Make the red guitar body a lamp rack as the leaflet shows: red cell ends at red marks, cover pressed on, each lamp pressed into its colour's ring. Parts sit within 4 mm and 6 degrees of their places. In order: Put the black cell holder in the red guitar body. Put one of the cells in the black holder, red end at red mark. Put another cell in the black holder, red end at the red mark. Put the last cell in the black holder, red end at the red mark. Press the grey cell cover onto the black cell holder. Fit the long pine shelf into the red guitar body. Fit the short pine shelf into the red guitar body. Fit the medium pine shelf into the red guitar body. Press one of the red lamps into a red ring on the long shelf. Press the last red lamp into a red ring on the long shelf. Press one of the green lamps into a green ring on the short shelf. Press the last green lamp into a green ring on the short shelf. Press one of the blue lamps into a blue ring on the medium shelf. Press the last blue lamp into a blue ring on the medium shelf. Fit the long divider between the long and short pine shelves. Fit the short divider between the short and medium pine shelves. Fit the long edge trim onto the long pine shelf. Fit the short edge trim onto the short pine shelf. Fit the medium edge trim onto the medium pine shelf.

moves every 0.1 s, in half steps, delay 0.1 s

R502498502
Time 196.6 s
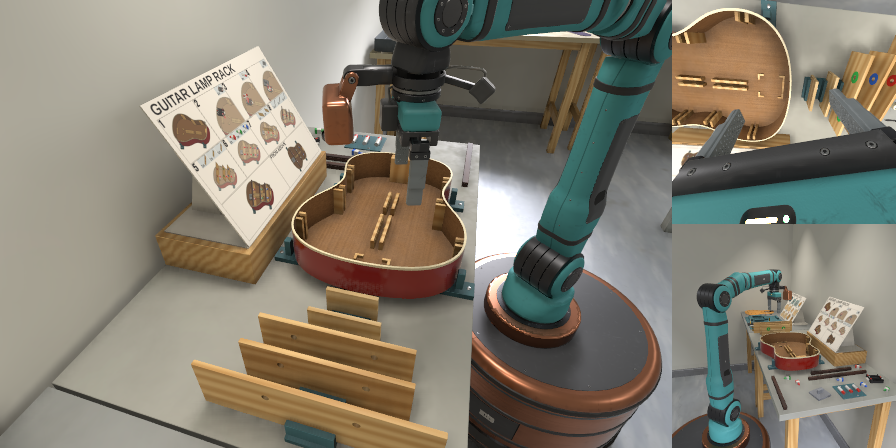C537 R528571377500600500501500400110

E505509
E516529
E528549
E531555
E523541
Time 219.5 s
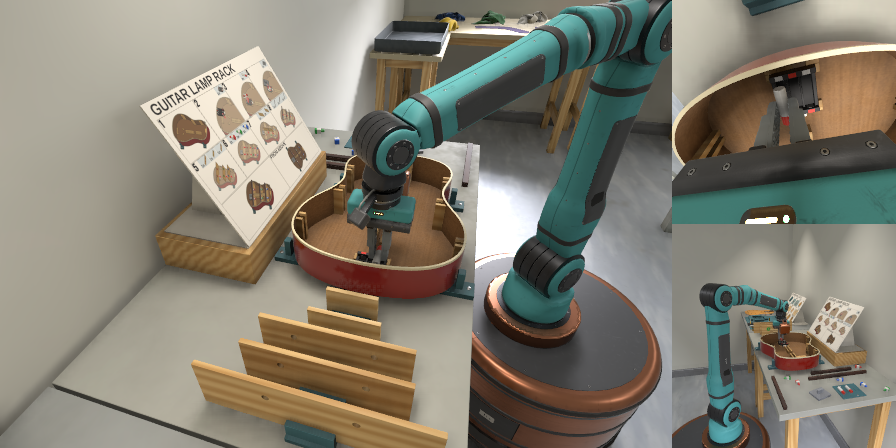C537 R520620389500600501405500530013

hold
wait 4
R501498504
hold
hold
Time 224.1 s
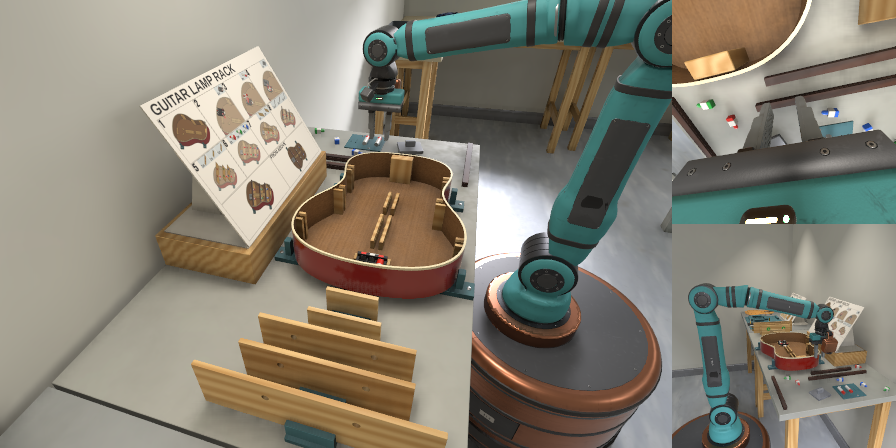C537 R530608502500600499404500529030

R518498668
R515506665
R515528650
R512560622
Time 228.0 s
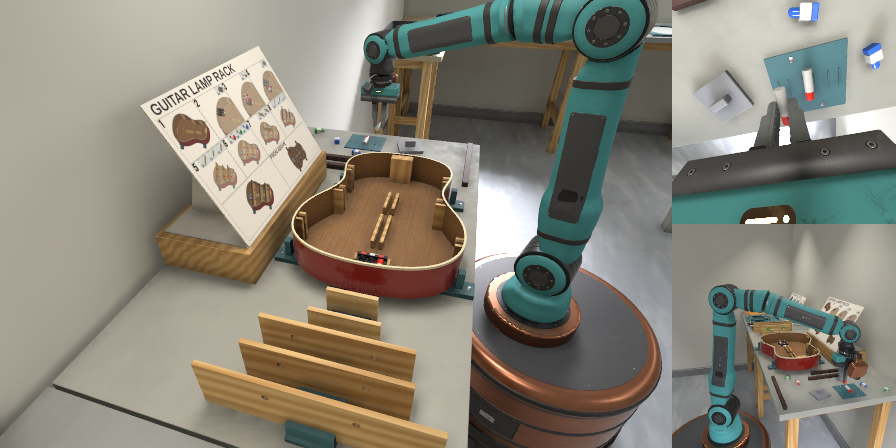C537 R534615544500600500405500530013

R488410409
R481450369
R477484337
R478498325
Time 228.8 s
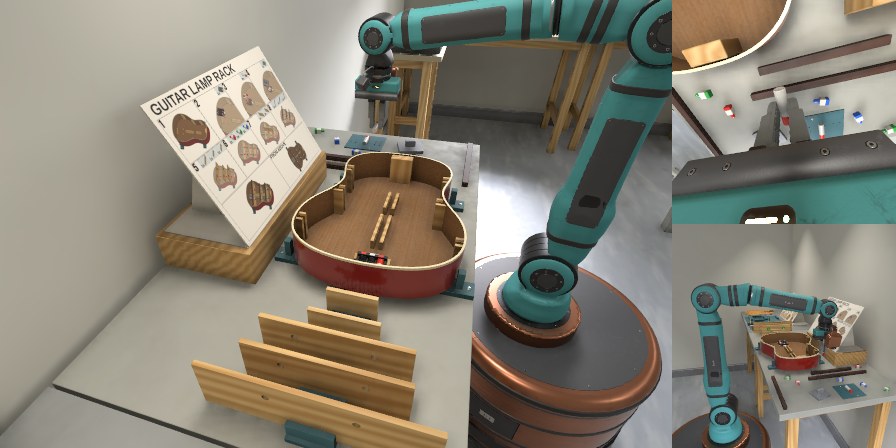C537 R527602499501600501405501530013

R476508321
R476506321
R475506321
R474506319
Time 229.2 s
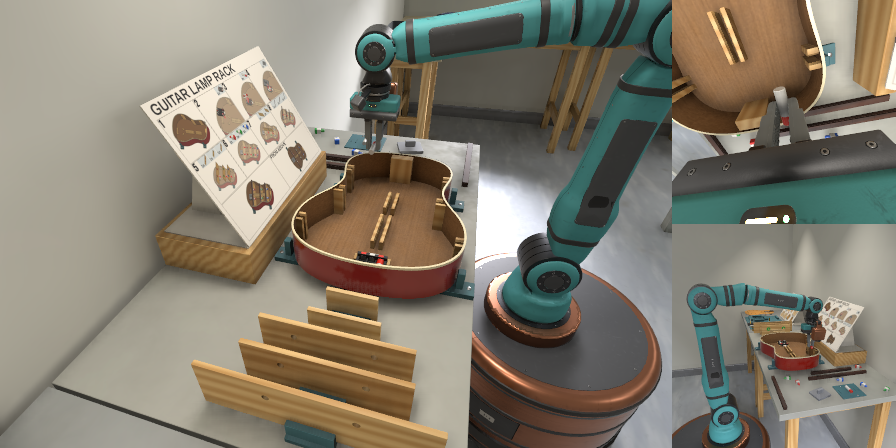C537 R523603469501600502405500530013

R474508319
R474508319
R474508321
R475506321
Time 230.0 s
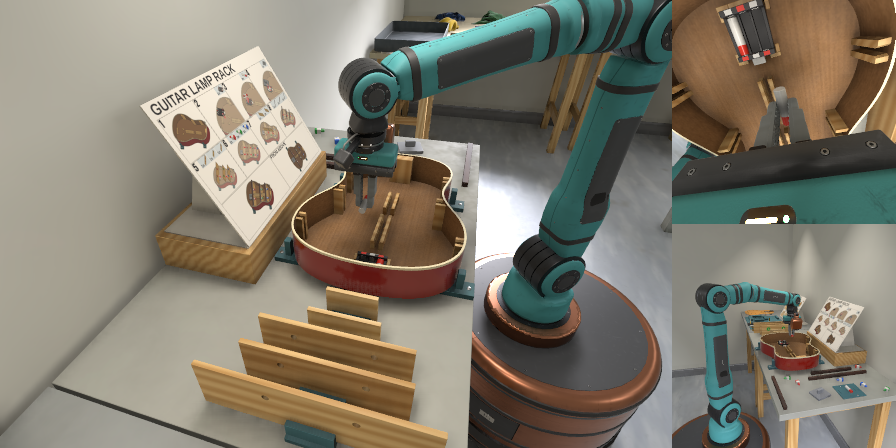C537 R514606410501600502405500530013

R487554393498498501500
R492580435
R496588474
R500574492
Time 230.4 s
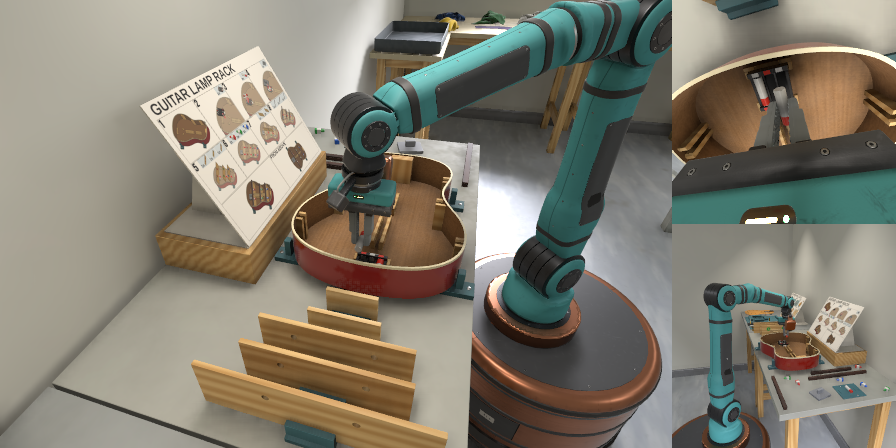C537 R512615392501600501404500530013

R500544500
hold
hold
hold
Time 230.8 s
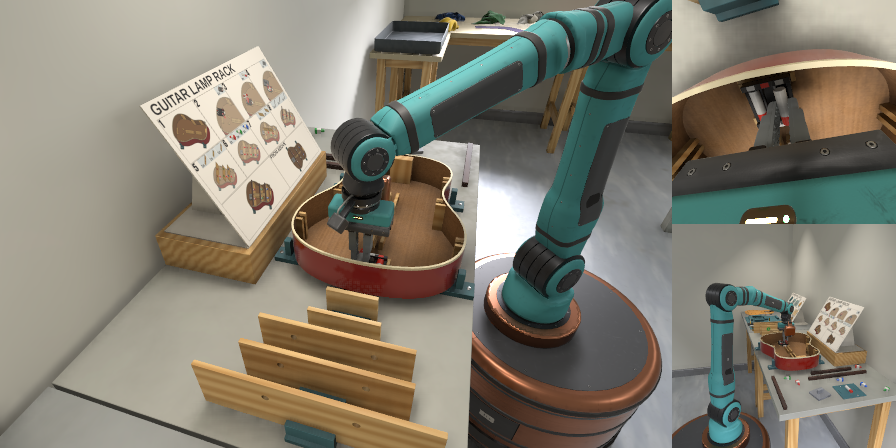C537 R512623392500600501404500530013

hold
hold
R501498504
R502498506
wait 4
R502502499
R502506499
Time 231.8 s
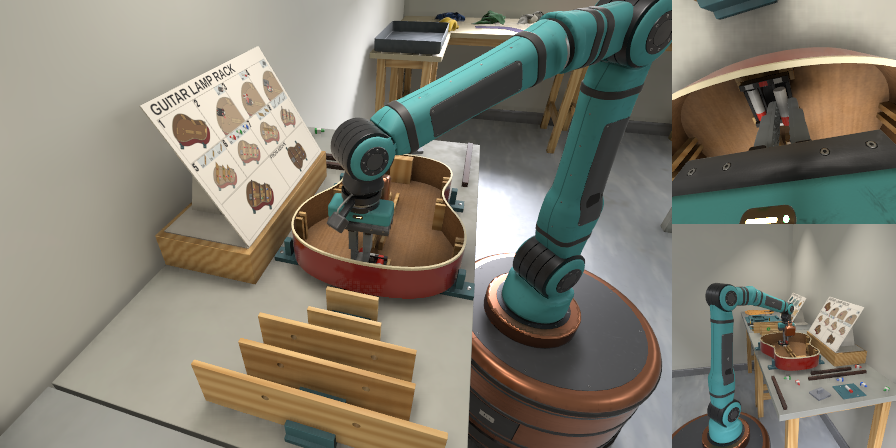C537 R512623392500600501404500530013

R502512499
R502512499
R503496501
hold
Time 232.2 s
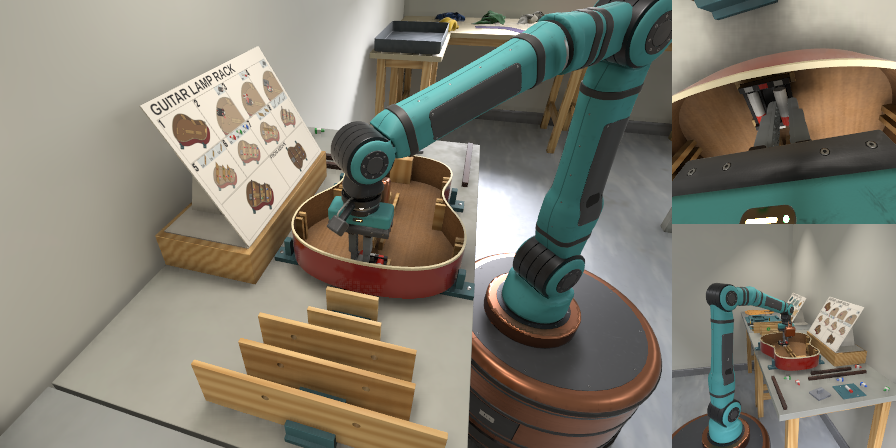C537 R512625392500600501404500530013

hold
hold
hold
hold
R500496500499502503500
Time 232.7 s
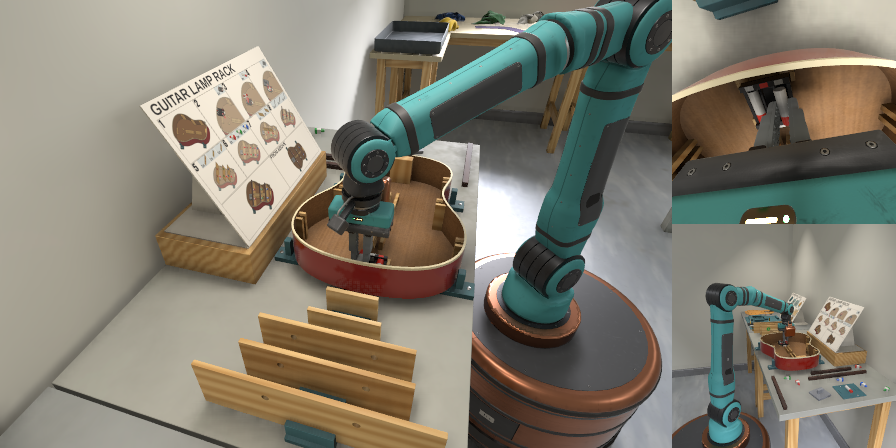C537 R512624392500600501404500530013

R500492500
hold
hold
hold
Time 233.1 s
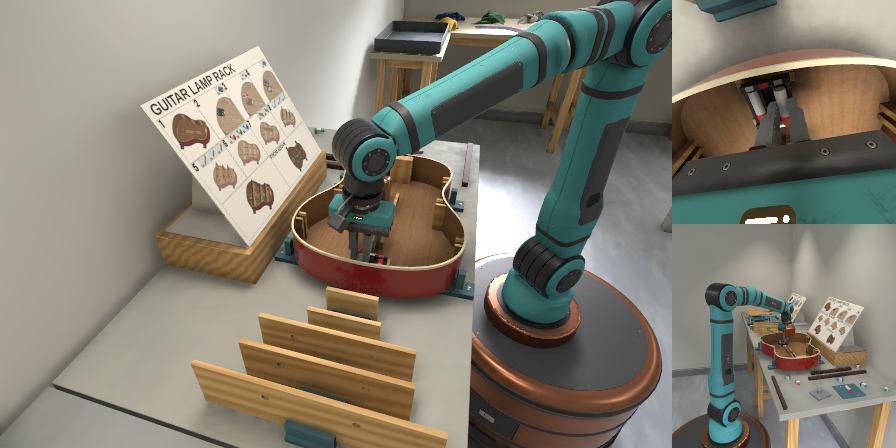C537 R512623392499600500405499530013

hold
R503500501
R503504501499500498500
R503508501
R500510500
R500512500
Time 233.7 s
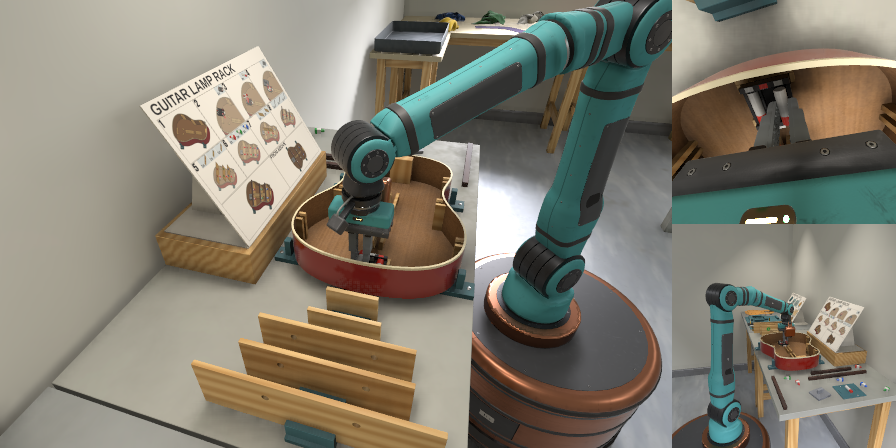C537 R512624392500600500405500530013

R503510501
R503508501
hold
hold
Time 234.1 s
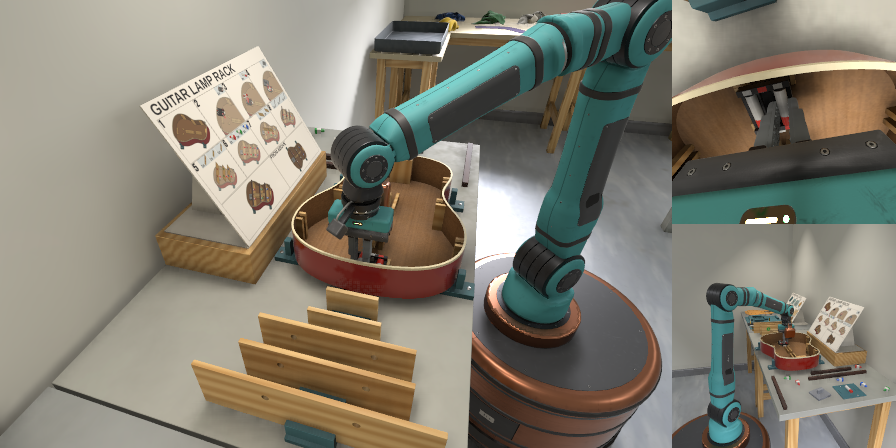C537 R512626392500600500405500530013

hold
hold
R503498501500498500510
R503498501500498500506
hold
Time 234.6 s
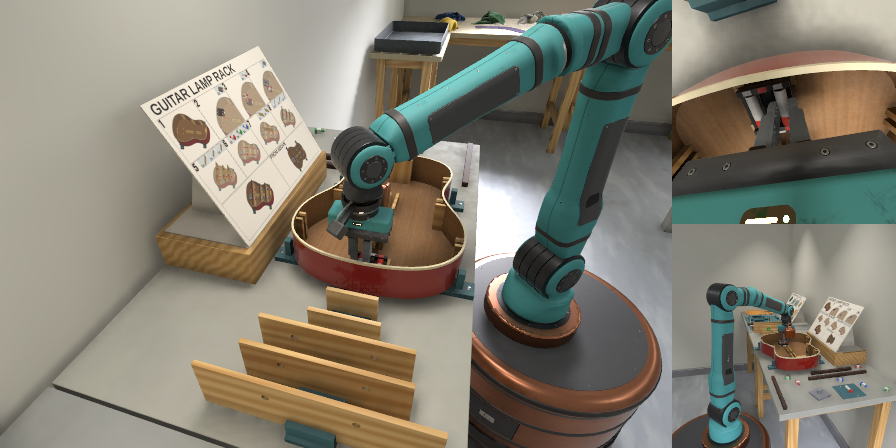C537 R512627392500600500405500530022

hold
R501484502
R501462502
R503448516
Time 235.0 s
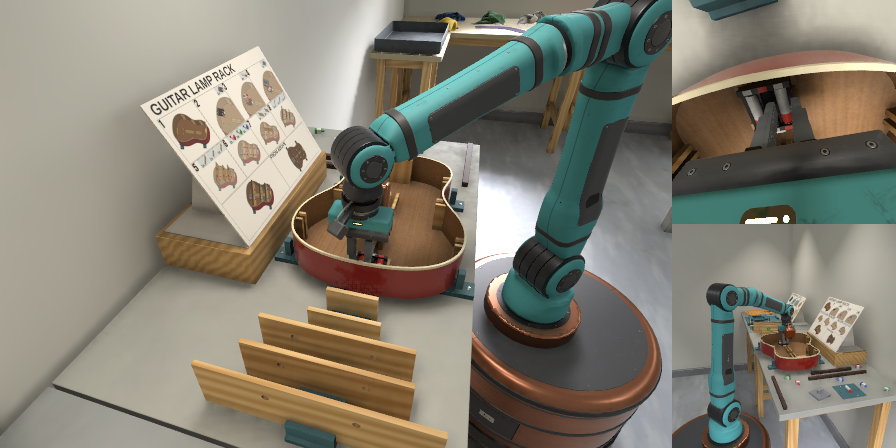C537 R511626392500600500404500530019

R506452540
R510464579500502500511
R511474616
R513476645
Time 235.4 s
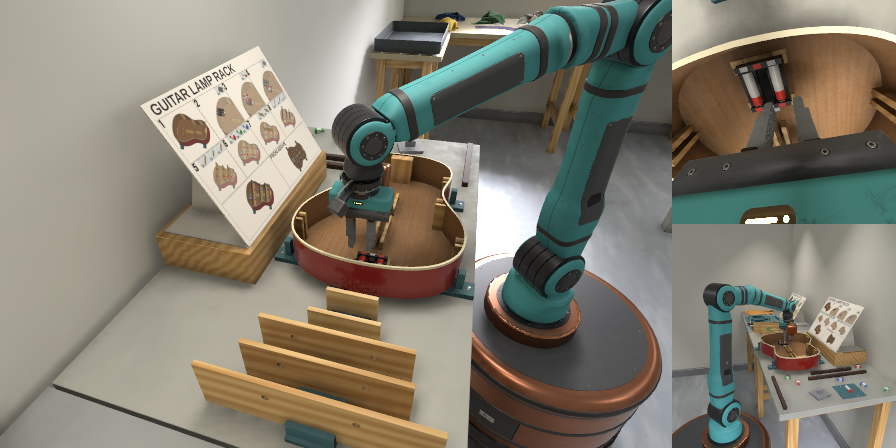C537 R512619399501600500405500530030

R515478661
R515478667
R516478669
R516478669
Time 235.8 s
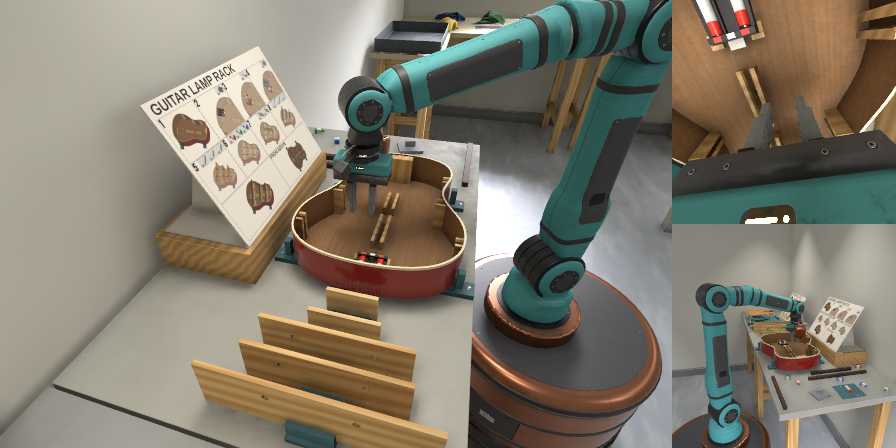C537 R514615425501600499405501530030

R516478671
R516478671
R517478671
R516478669
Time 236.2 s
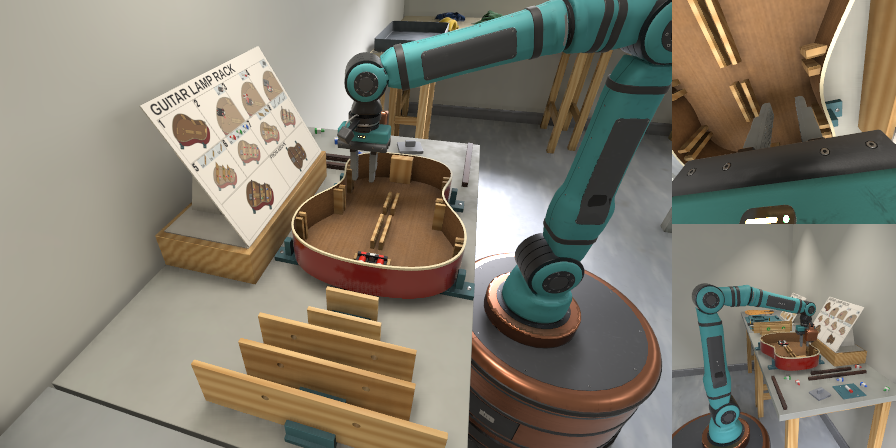C537 R517612454500600499405501530030

R516478669
R516478669
R516478669
R516478669
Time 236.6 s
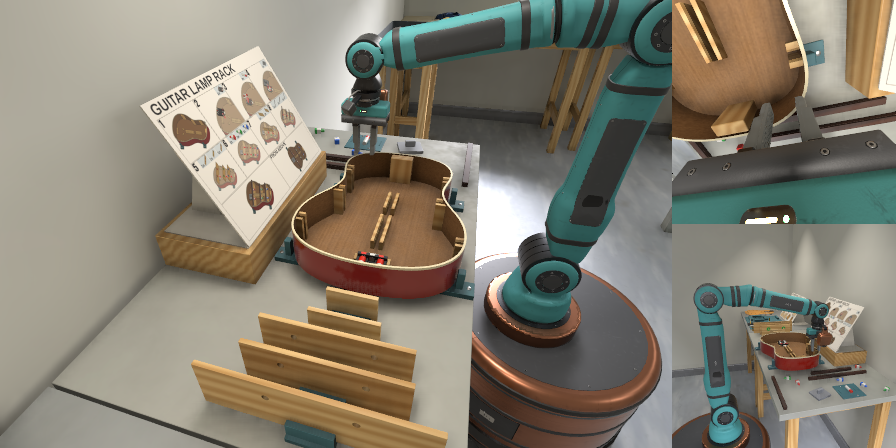C537 R519608485500600499405501530030

R516478669
R516480669
R516478669
R516478669
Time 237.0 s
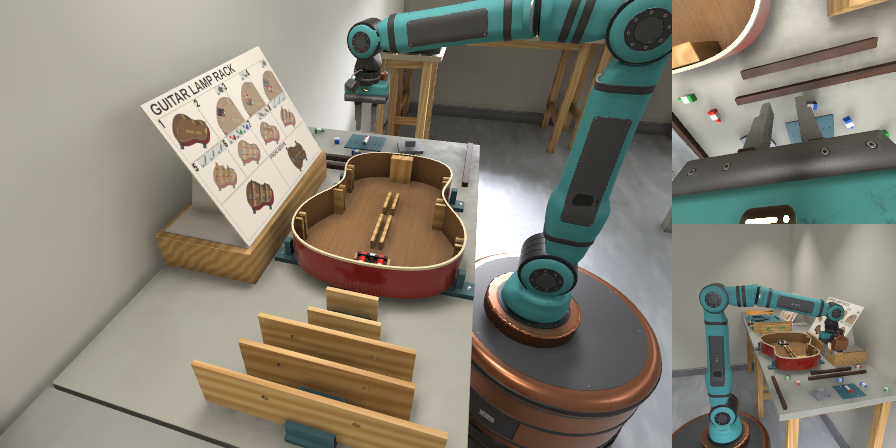C537 R521605510500600499405500530030

R516480669
R516496656
R513524632
R509560594
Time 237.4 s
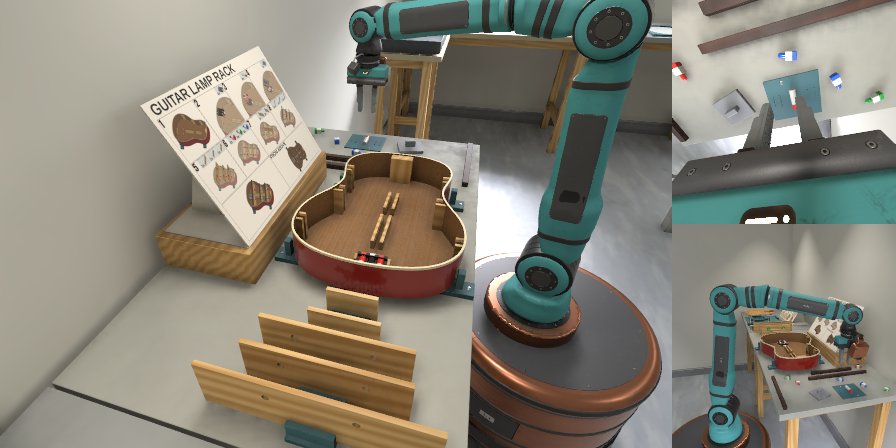C537 R524603537500600499405500530030

R504592553
R503604522
R502598506
R503568501
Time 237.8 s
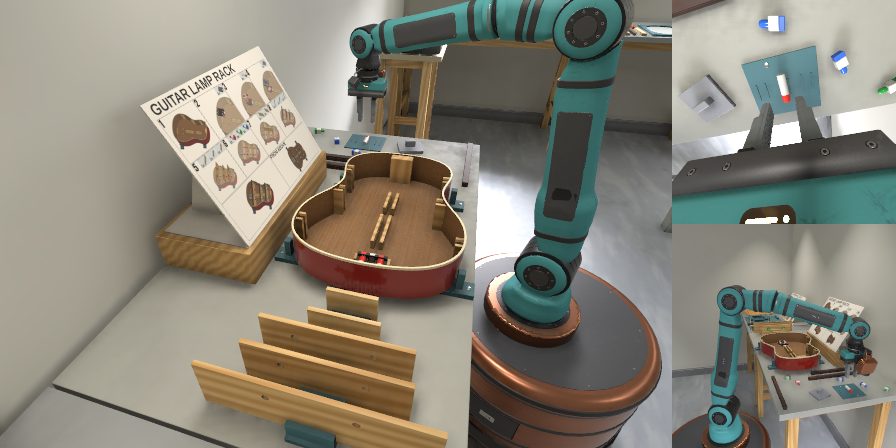C537 R524619547501600499405501530030

R504536499501500502500
hold
hold
hold
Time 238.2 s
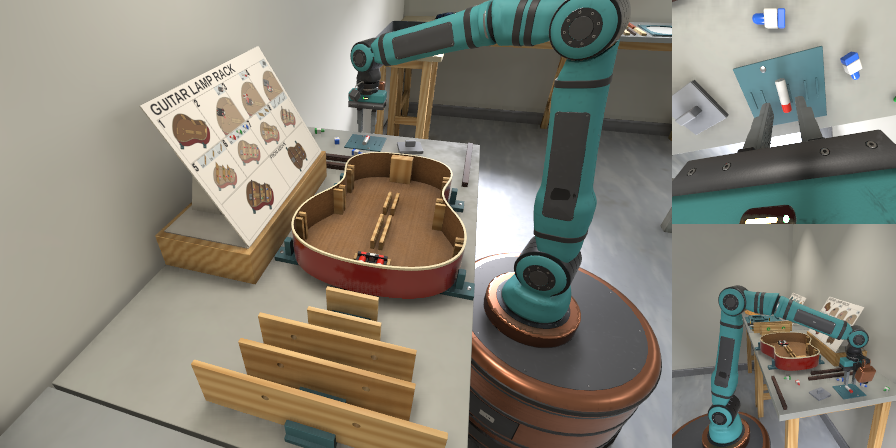C537 R525624547500600500405500530030

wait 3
R501498496
hold
hold
R501496497
hold
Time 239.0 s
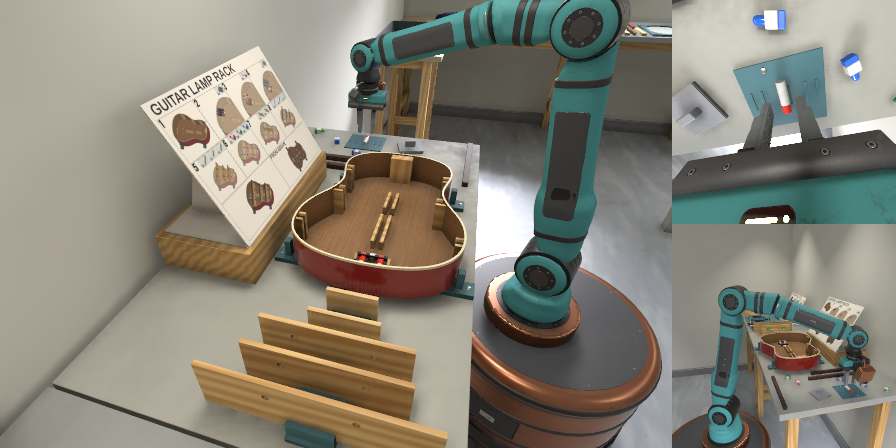C537 R525624547500600500405500530030

hold
R502514499
R502530499
R502542499
R502536499
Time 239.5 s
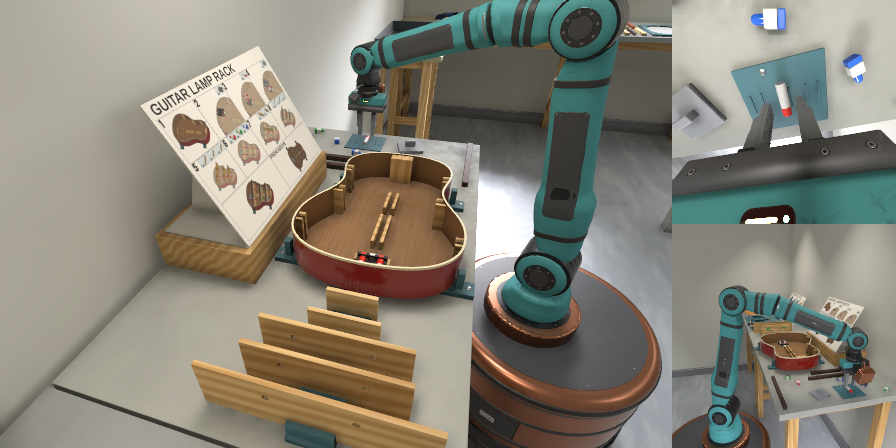C537 R525628547500600500405500530030

R502522499
hold
hold
R501498497500498500478
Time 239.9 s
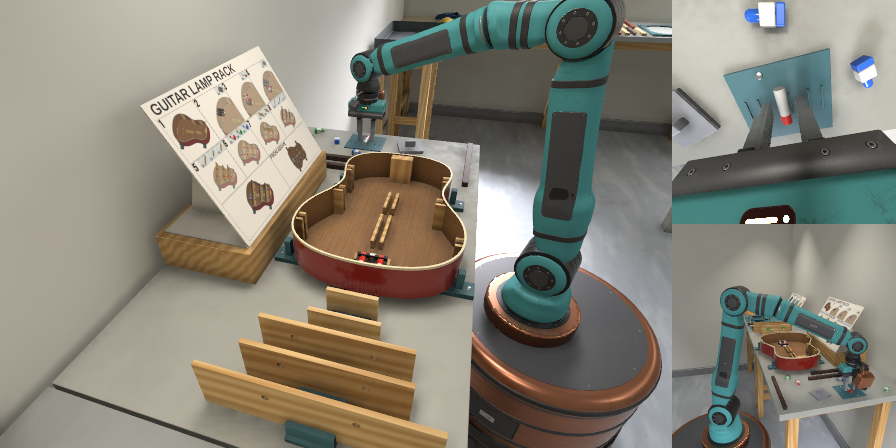C537 R525632547500600500405500530030

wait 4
R504498499500500500495
hold
hold
R501498498
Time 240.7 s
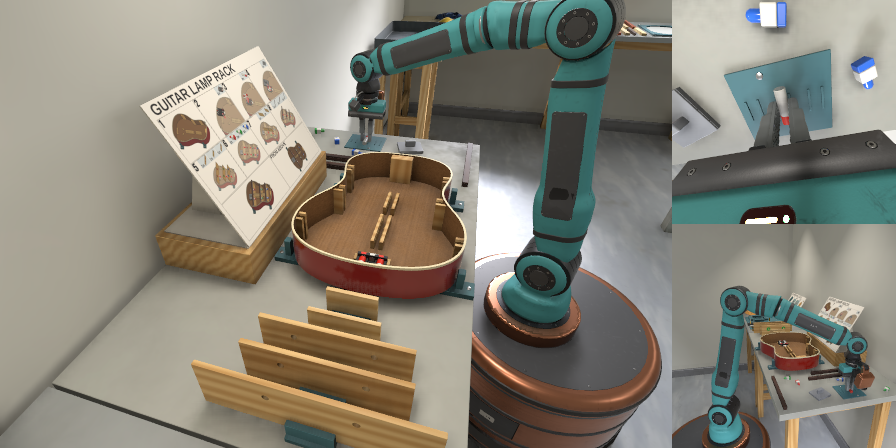C537 R525632547500600500404500529013

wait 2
R501470497
R501440497
R502404487500494500500
R501390468500484500500
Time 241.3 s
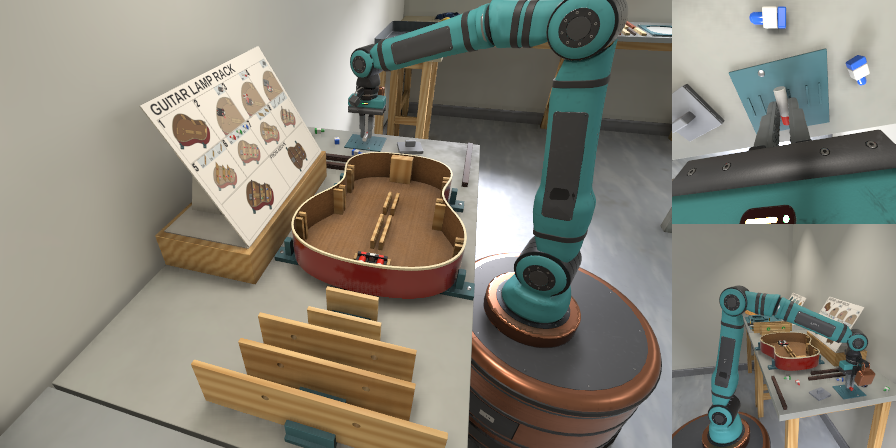C537 R525626547500600500404500529013

R496406426500458500500
R495434383500434500500
R494464348500414500500
R492476332500404500500
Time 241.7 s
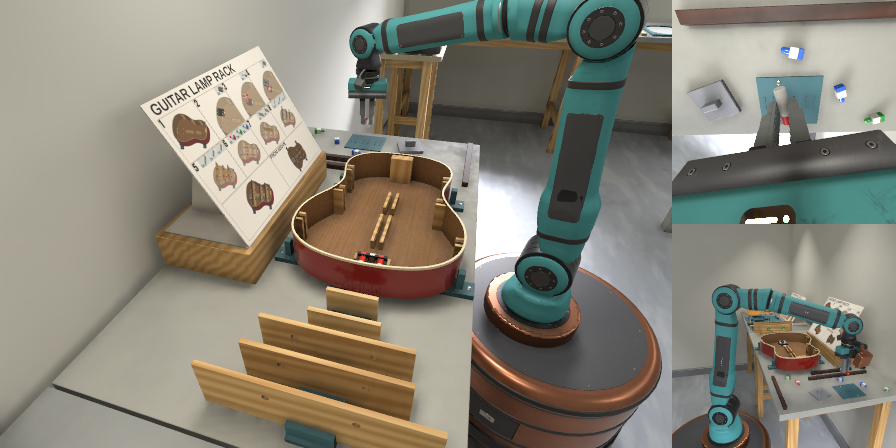C537 R524612534501600500400501504013

R492482326498400502500
R491484322498400502500
R493484321497400501500
R492484322497400501500
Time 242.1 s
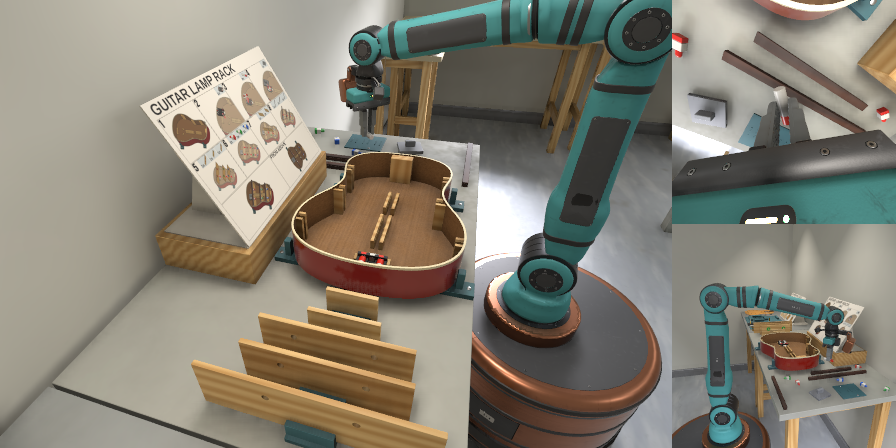C537 R522609505500600501414501449013

R492484322498398499500
R492486322497398500500
R491484321497398500500
R493486322498400501500
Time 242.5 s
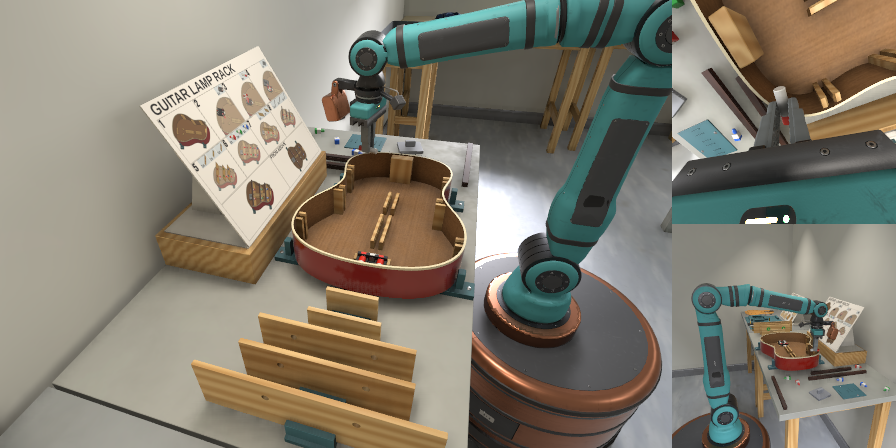C537 R521607476501600501457501410013

R492484323498400501500
R493484323498398500500
R492484322496398500500
R491486323496398500500
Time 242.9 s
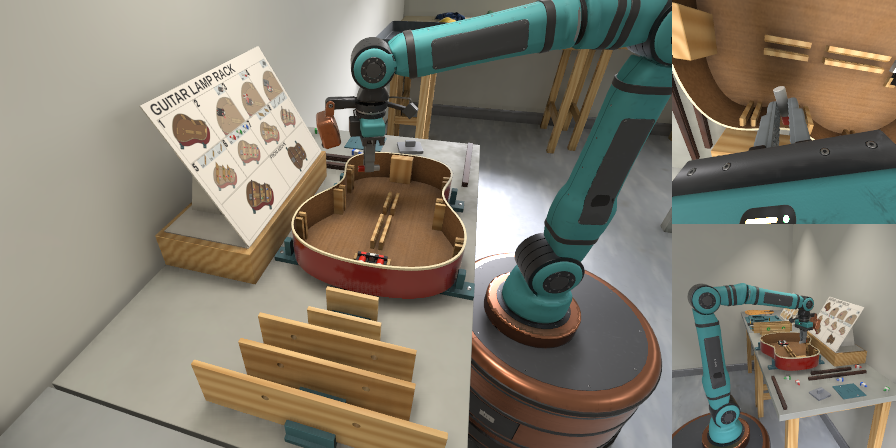C537 R519604446500600502515502401013

R491486324496400499500
R492484323498400499500
R491486322498400499500
R490492327498402499500
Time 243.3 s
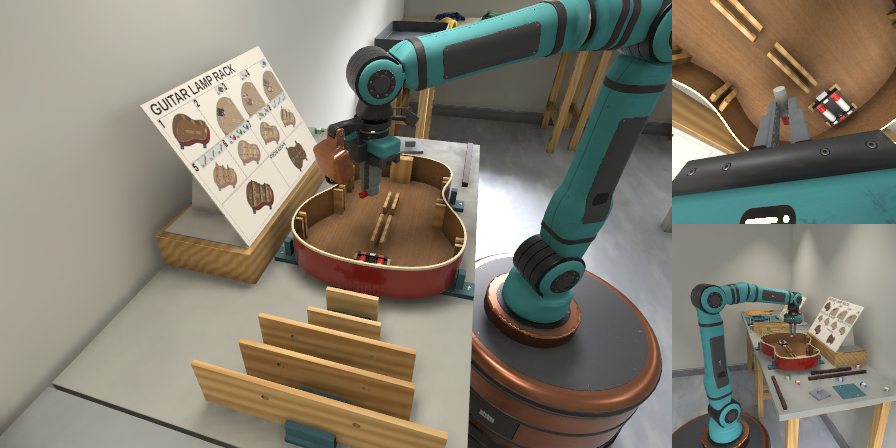C537 R518602417500600501567501426013

R493518353497416500500
R494550384497434500500
R498584431497460499500
R499602466
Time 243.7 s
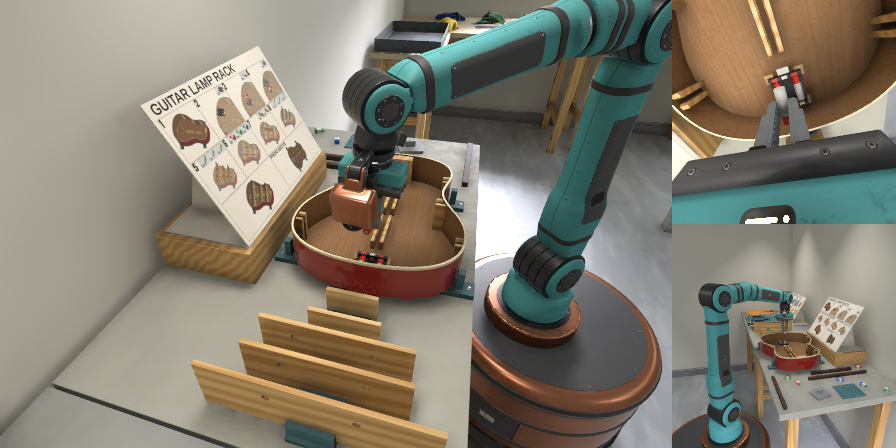C537 R516606393500600501594501465013

R499596490498494501500
R501574497
R503542501
R503518501
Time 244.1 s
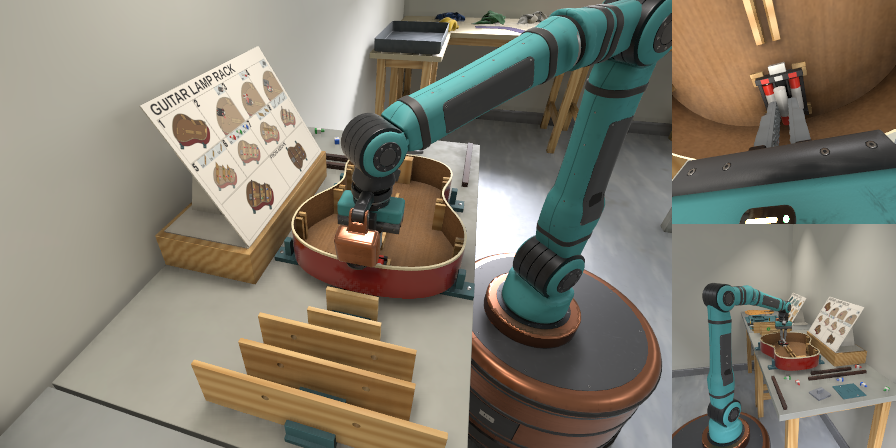C537 R516621390500600500595500470013

hold
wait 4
R501498504
hold
hold
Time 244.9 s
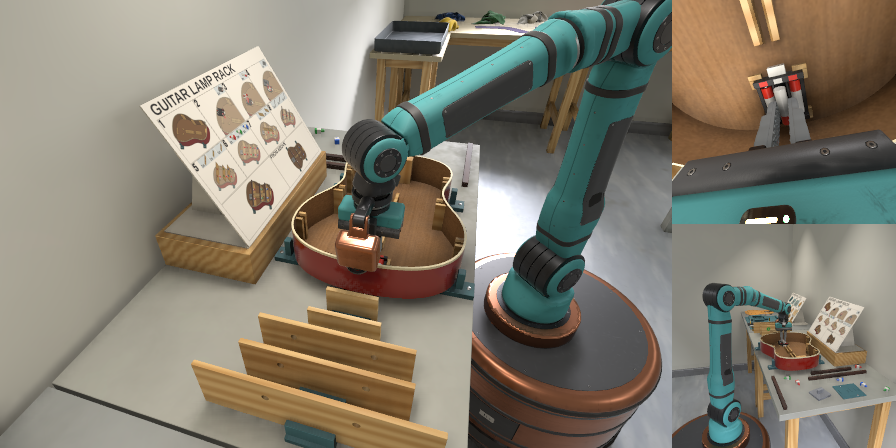C537 R516623390500600500595500470013

hold
hold
R503500501
R503504501500498500500
R503508501
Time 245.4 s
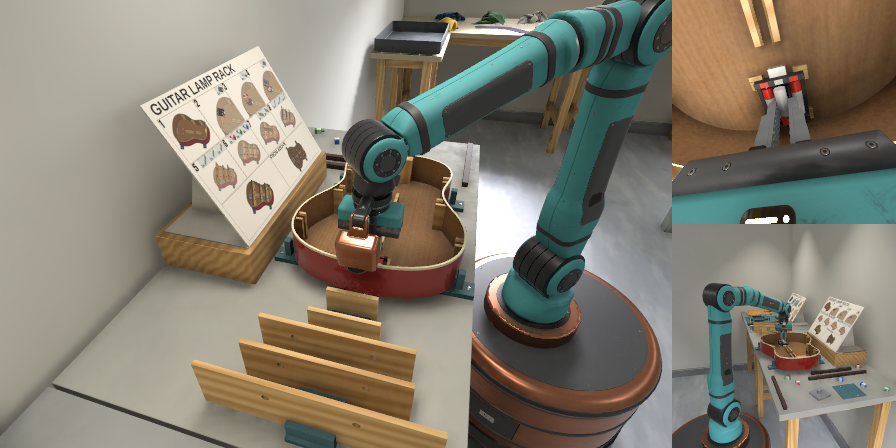C537 R516623391500600500595500470013

R503510501
R503508501
R502504501
hold
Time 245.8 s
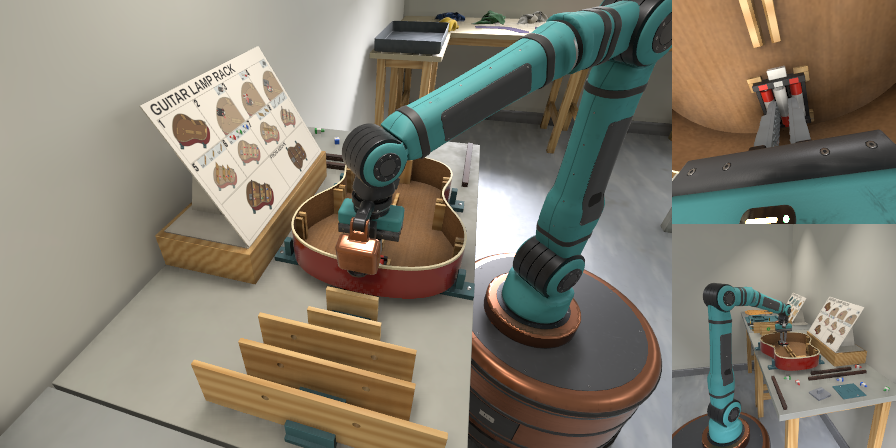C537 R516625391500600500596500471013

hold
hold
R501498502500500500510
R501498502500500500506
hold
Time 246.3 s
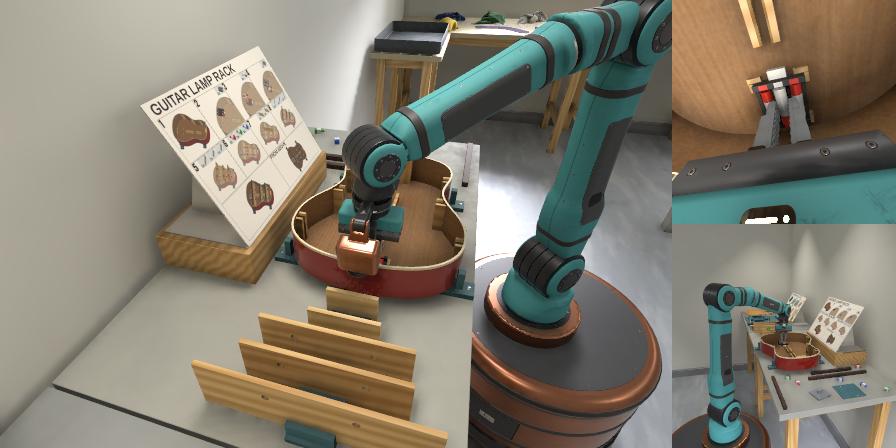C537 R516625391500600500596500471021

hold
R502484501
R503458503
R509434522500506500500
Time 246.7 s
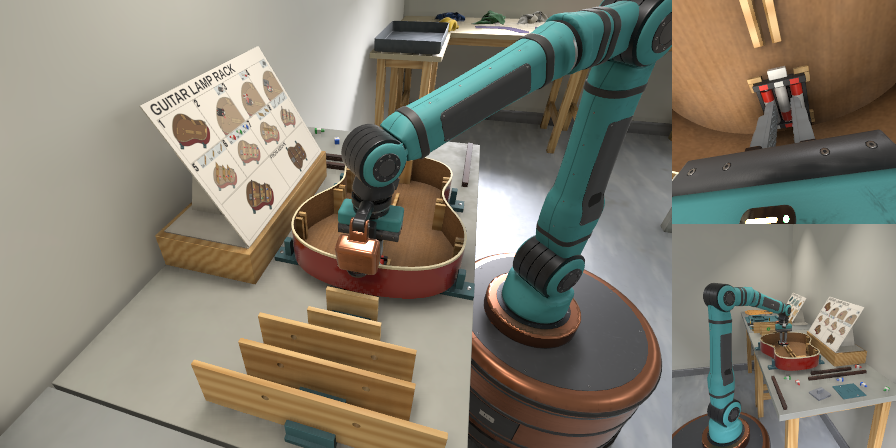C537 R516624391500600501596500471019

R517422555500514500500
R530434597500526500515
R541456634500534500500
R549478657500540500500
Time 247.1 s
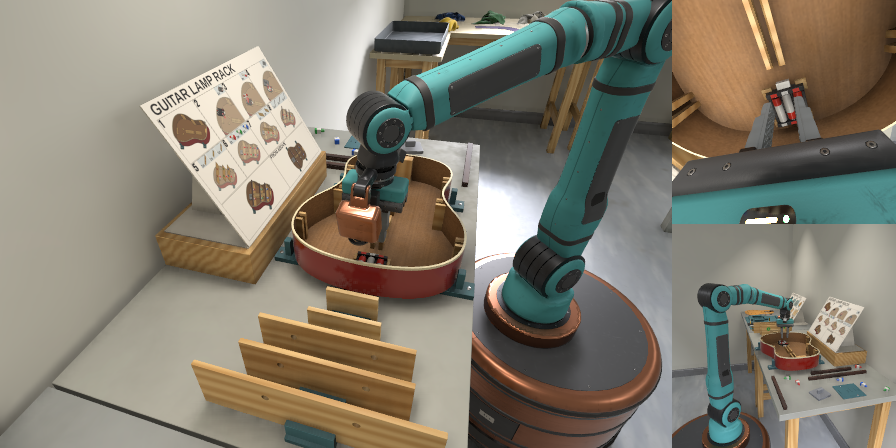C537 R519613400500600500593500462034

R552488667500542500500
R551492669502542499500
R552492669502542499500
R551492671502542499500
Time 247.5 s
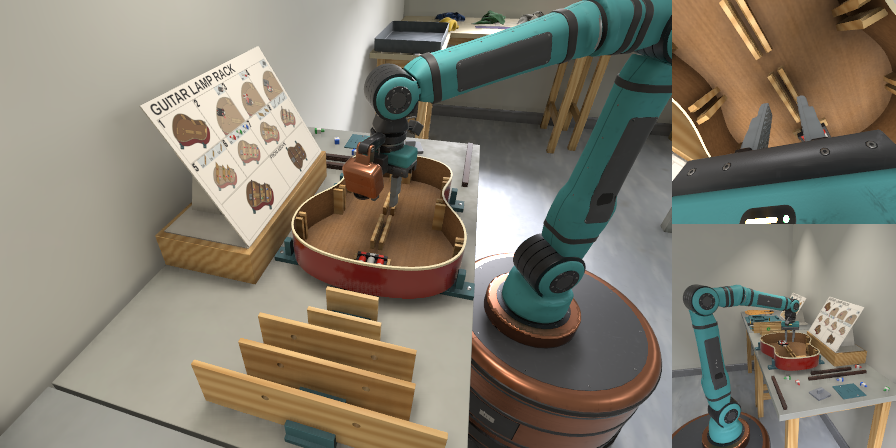C537 R527611428500600499581499441034

R551492670503544500500
R551492671503544500500
R551492670503544500500
R552492671503542500500
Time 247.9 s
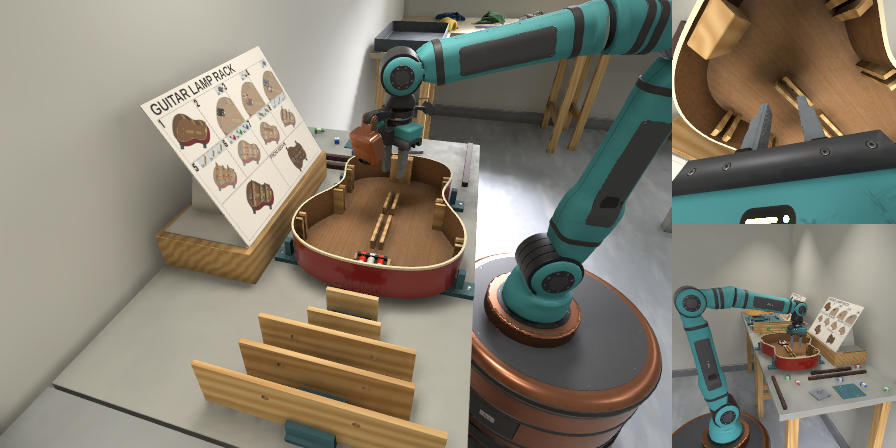C537 R535610456500600499563499423034

R553492670503542500500
R552492670503542499500
R552492671503542499500
R552492670503542499500
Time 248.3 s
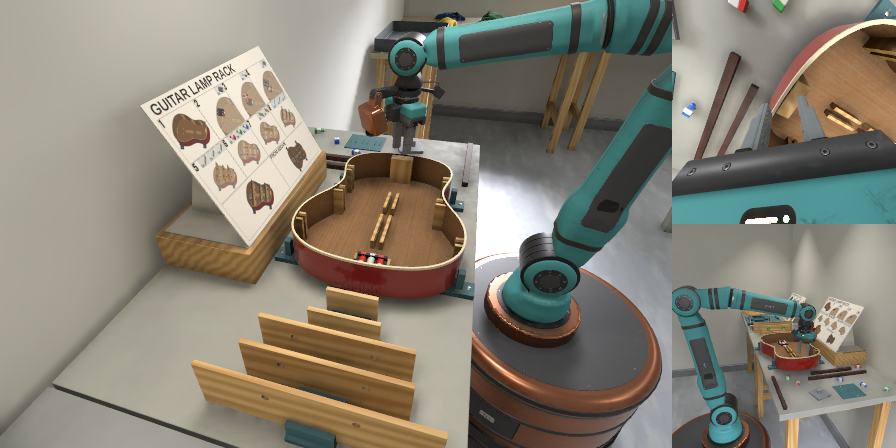C537 R544608484500600499543499410034

R552492671503542499500
R551494670503544499500
R550498669504542499500
R549522655504540499500
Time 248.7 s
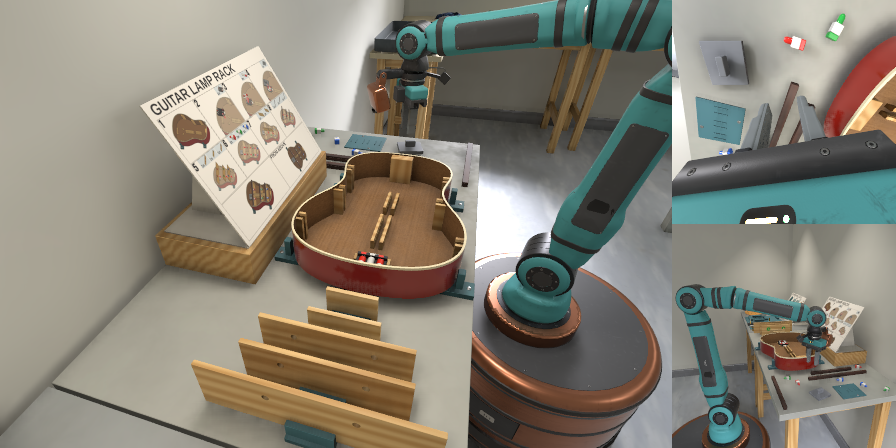C537 R552607512500600498519498402034

R542554630504532499500
R531580594502524498500
R517588553
R508570524
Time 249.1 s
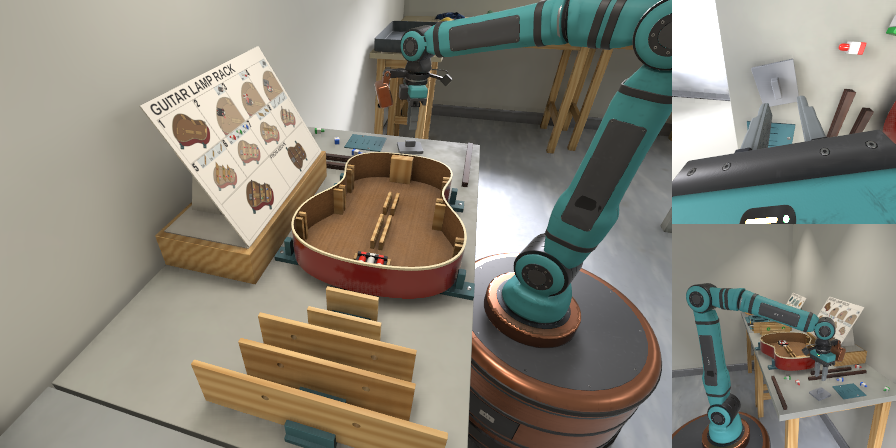C537 R558616533500600499501499400034

R504542506
hold
hold
hold
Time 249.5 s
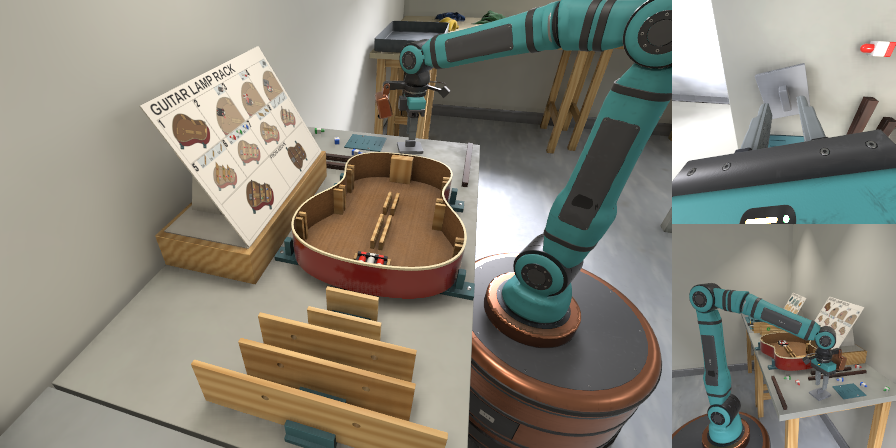C537 R559624535500600500500500400034

hold
hold
hold
R502498496
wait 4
R502514498500502500500
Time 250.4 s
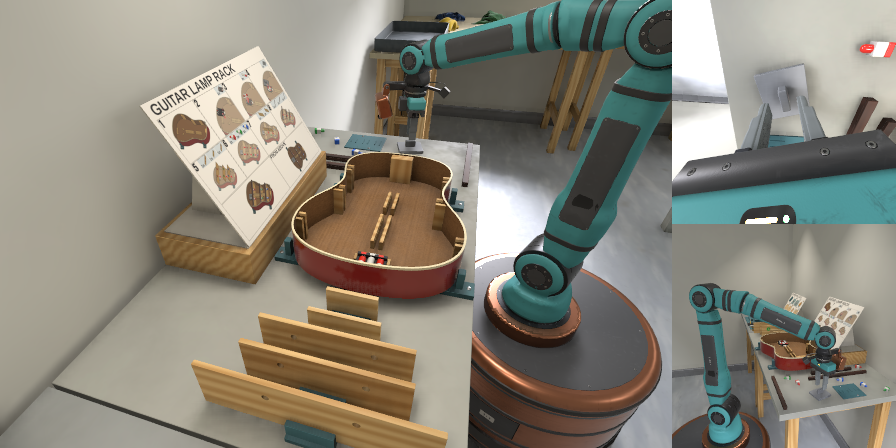C537 R559624535500600500500500400034

R502532498
R502544498
R502540498
R502524498
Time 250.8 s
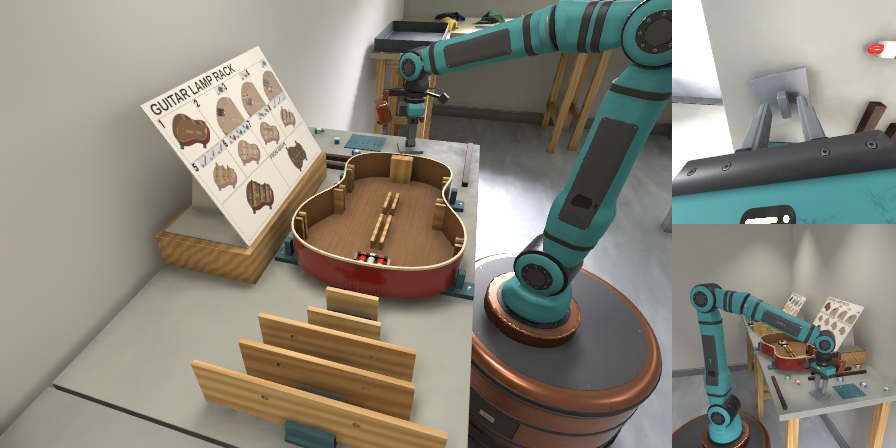C537 R559629535500600500499500400034

hold
hold
R502498498502500502466
hold
